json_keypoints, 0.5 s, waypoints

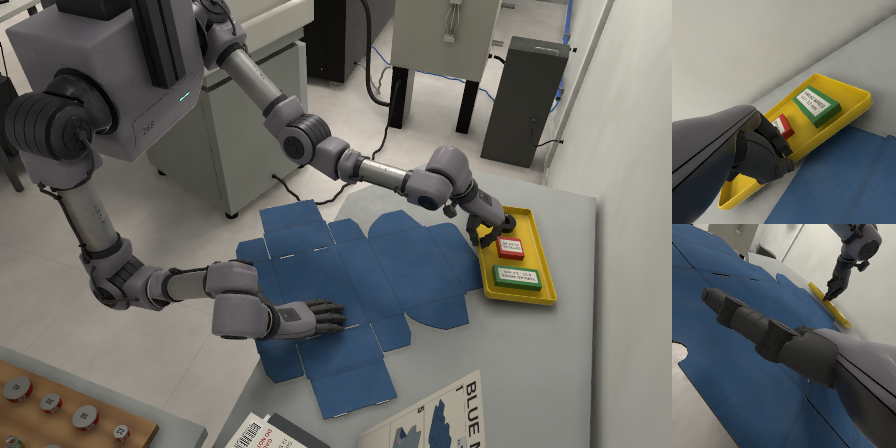R 437 -190 780, 5 5 -100, 54 84 7, 96, tips 120 30 46, 30 143 98, 5 156 98, -20 144 98, -44 122 85. L 735 167 836, 0 0 -100, -96 -27 0, 0, tips 15 -41 124, 21 -54 125, 5 -53 125, -12 -43 56, -28 -40 51. Base. Camera 719 -696 1695, -25 66 -71, 93 37 1
{"right": {"points": [430.9, -196.1, 899.6, 405.5, -238.9, 775.9, 467.7, -141.3, 783.8], "thumb": [119.8, 30.2, 46.3], "index": [30.3, 143.0, 97.5], "middle": [5.0, 156.1, 98.3], "ring": [-20.0, 143.9, 98.0], "little": [-44.2, 121.8, 84.8]}, "left": {"points": [735.2, 166.1, 956.2, 725.5, 163.9, 836.2, 744.8, 169.2, 836.2], "thumb": [15.3, -41.4, 124.0], "index": [21.0, -53.7, 125.1], "middle": [5.0, -53.2, 124.8], "ring": [-11.8, -42.8, 55.7], "little": [-27.8, -40.2, 50.9]}, "base": [0.0, 0.0, 0.000]}

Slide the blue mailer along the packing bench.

{"right": {"points": [414.6, -198.0, 887.8, 385.6, -243.8, 767.8, 443.4, -152.2, 767.8], "thumb": [119.8, 30.2, 46.1], "index": [29.2, 133.4, 106.4], "middle": [5.0, 149.9, 106.1], "ring": [-18.9, 136.4, 105.4], "little": [-44.3, 121.3, 85.3]}, "left": {"points": [732.9, 166.2, 956.2, 723.1, 163.8, 836.2, 742.3, 169.4, 836.2], "thumb": [20.6, -68.4, 111.0], "index": [20.0, -38.7, 118.1], "middle": [5.0, -40.5, 117.8], "ring": [-11.7, -43.0, 55.5], "little": [-27.6, -40.4, 50.7]}, "base": [-0.4, -0.1, 0.000]}
